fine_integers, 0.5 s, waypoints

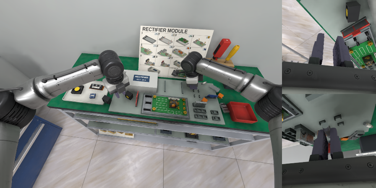R 587 -344 80, -17 -38 -91, 91 -42 1, 9. L 532 71 151, 0 0 -100, 51 -86 0, 21. Camera 230 -6 586, 55 -5 -84, -9 -100 0
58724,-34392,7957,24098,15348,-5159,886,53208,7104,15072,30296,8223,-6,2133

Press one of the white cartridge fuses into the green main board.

50812,-27091,8747,22136,17654,-4819,0,53243,7098,15103,30297,8226,9,2133
